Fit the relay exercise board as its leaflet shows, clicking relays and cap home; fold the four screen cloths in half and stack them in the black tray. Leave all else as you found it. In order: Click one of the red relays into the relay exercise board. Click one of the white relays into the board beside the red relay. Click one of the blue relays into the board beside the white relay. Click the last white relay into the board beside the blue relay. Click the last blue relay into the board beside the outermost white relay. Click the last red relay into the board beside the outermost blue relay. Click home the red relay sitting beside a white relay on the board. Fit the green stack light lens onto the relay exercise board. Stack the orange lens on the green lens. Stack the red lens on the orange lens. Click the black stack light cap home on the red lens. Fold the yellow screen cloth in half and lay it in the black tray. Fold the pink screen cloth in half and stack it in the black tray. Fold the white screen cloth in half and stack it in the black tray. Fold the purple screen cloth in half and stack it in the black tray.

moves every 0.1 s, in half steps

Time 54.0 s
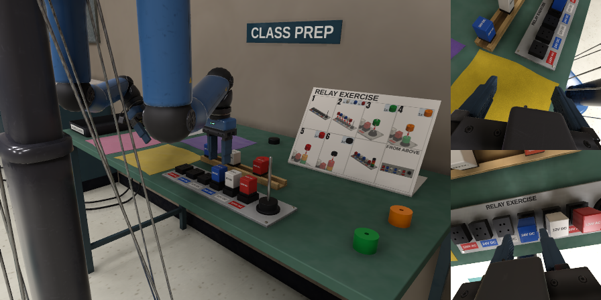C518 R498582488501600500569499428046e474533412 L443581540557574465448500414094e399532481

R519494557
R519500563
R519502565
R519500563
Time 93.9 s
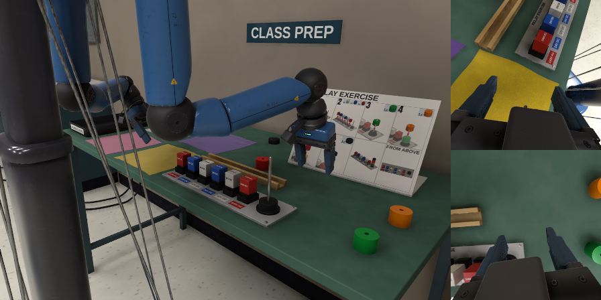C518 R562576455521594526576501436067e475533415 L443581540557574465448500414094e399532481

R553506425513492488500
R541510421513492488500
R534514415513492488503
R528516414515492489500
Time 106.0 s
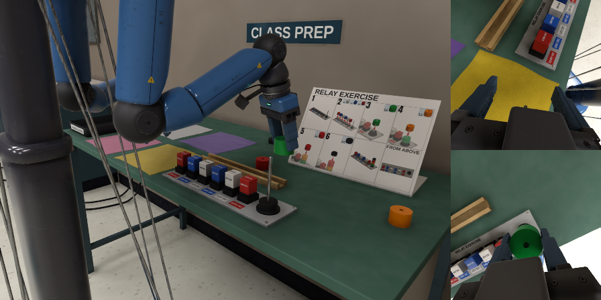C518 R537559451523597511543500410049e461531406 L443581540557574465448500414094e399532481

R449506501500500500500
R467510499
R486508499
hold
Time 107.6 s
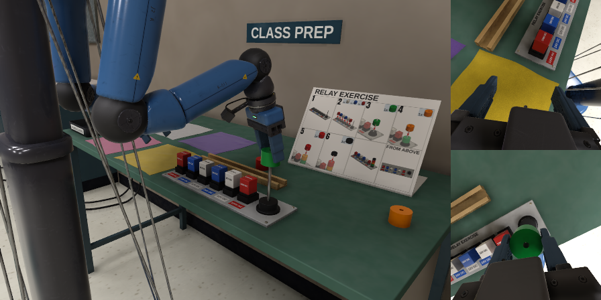C518 R531568451523597511543500410049e454529400 L443581540557574465448500414094e399532481

R500526500
R500526500
R500526500
R500522500
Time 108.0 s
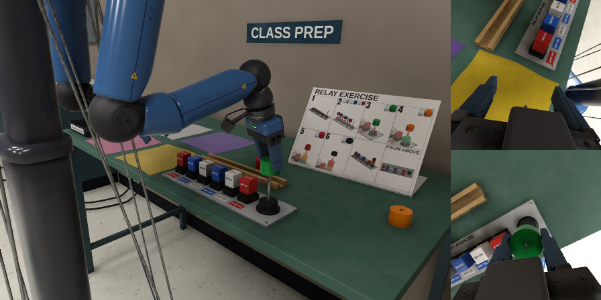C518 R531574451523597511543500410049e453529399 L443581540557574465448500414094e399532481

R500512500
hold
hold
R502504500503500495500
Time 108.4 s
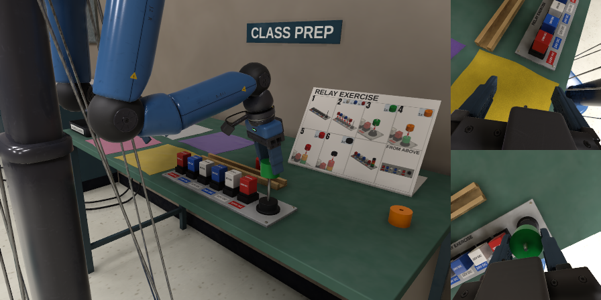C518 R531575451524597511543500410049e453529399 L443581540557574465448500414094e399532481

R502510500506498489500
R502514500508498483500
R502516500510498480500
R504516501510496480500
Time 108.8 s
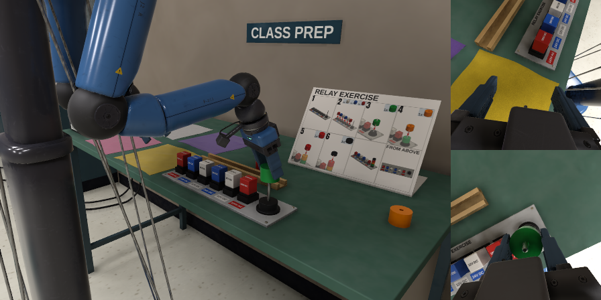C518 R531578451536592518545500411049e447526394 L443581540557574465448500414094e399532481

R502516500510496480500
R502516500510496480500
R502516500510496480500
R500516500510496480500
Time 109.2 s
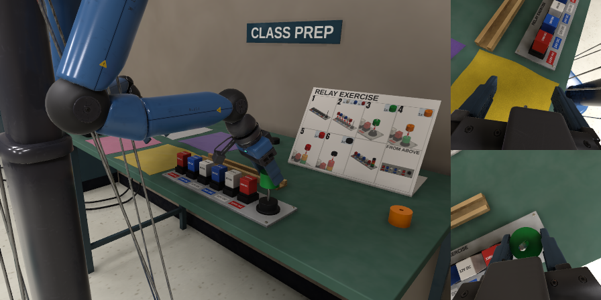C518 R532582451548584526547500412049e441522389 L443581540557574465448500414094e399532481

R502516500512494480500
R502518500510494482500
R502518500510496484500
R502520500509496486500
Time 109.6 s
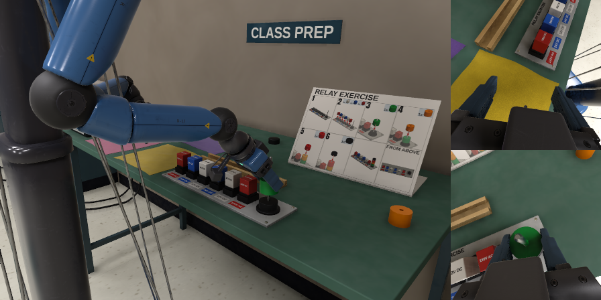C518 R532586452558574534551500414049e437519386 L443581540557574465448500414094e399532481

R502520500507496487500
R502520500504498493500
R500520498
R500518498
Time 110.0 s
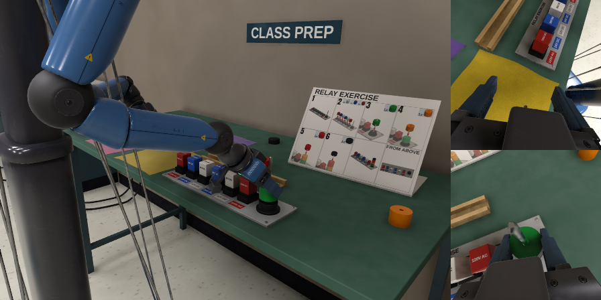C518 R532590452560571537552500415048e436519387 L443581540557574465448500414094e399532481

R500518500
R500514500
R502506498
R500506498
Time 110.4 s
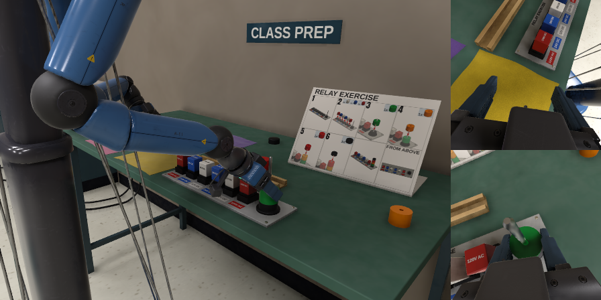C518 R532592452561571537552500415048e437519387 L443581540557574465448500414094e399532481

hold
hold
R500502498
R500500498500500502514
hold
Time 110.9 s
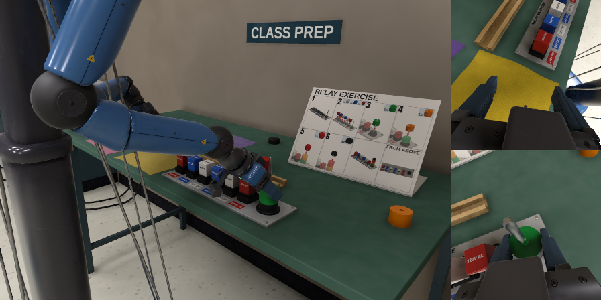C518 R532592452560571537552500415048e436519387 L443581540557574465448500414094e399532481

hold
hold
hold
hold
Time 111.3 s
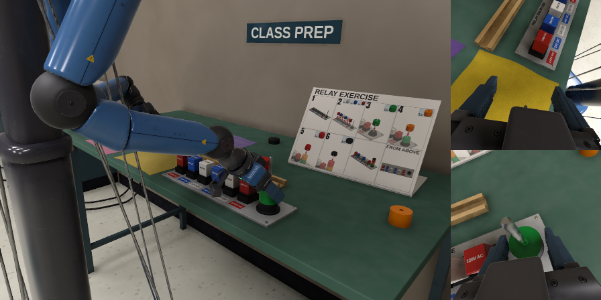C518 R532592451560571537552500415063e436519388 L443581540557574465448500414094e399532481

hold
hold
R496482499497502504500
R493462496494502509500
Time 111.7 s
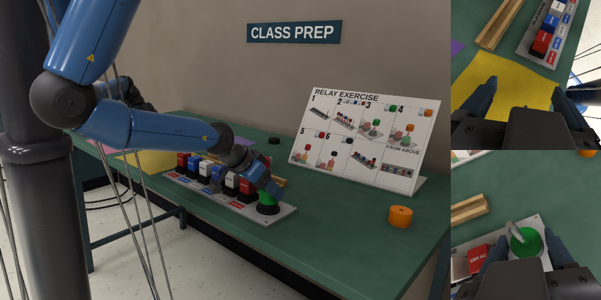C518 R531589451559573535551500414063e436519387 L443581540557574465448500414094e399532481

R493442494490504516500
R493430494487506522500
R500428500486506526500
R507432506486506528503
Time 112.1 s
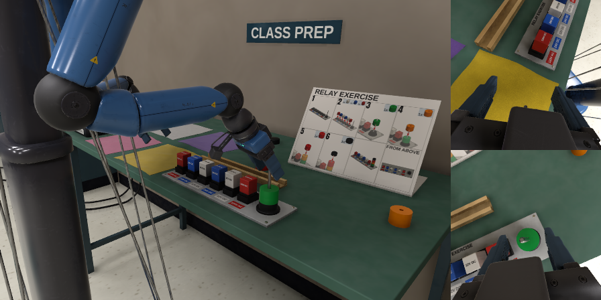C518 R531575451547584526548500412063e438520387 L443581540557574465448500414094e399532481

R514436509484506527500
R520440510484506527504
R529450506486508526500
R542464503489508522505
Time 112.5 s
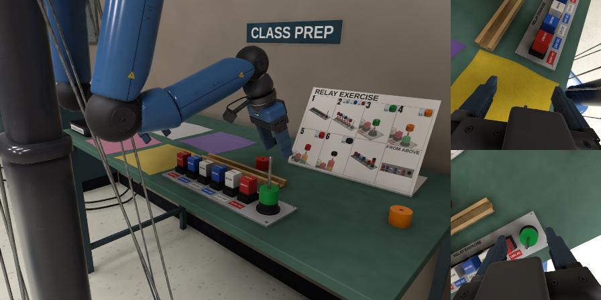C518 R536563452531594515543500410068e452528399 L443581540557574465448500414094e399532481

R560486496493506513500
R576504489497504505500
R585512485499504504500
R587512486497504504500
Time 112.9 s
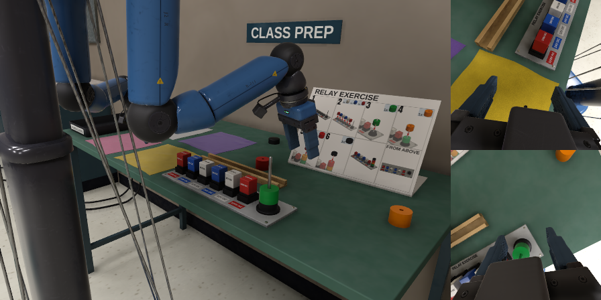C518 R553564450526596512540500408068e466532411 L443581540557574465448500414094e399532481

R585514485497504504503
R583516487500504502500
R581520486500504502500
R581522484498504502500
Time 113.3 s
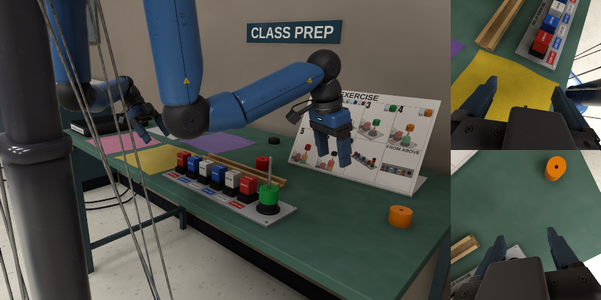C518 R571568447524597510537500407071e482532417 L443581540557574465448500414094e399532481

R579526484498504500500
R577532484
R575538483500504498500
R573540483
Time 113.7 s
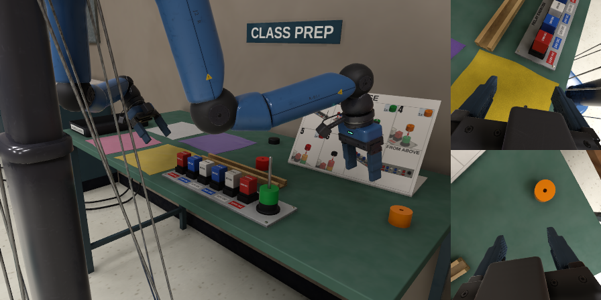C518 R588576443524597509535500406071e495530420 L443581540557574465448500414094e399532481

R573542483500504498500
R573542483
R573542483498504500500
R571540484
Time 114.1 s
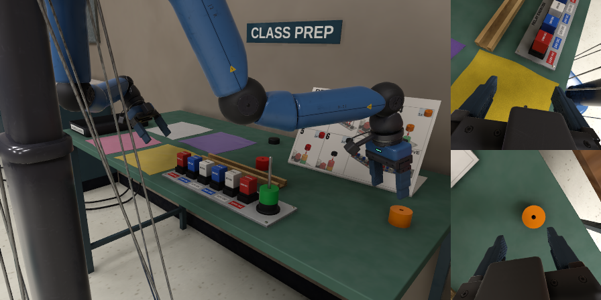C518 R604585439524597508533500405071e510526421 L443581540557574465448500414094e399532481

R556532485500502498500
R539524490500502498500
R519512496
R506502499
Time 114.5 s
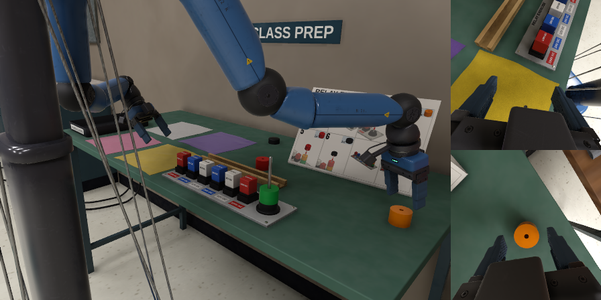C518 R612590437524597508532500405071e519521421 L443581540557574465448500414094e399532481

hold
hold
hold
R500508500
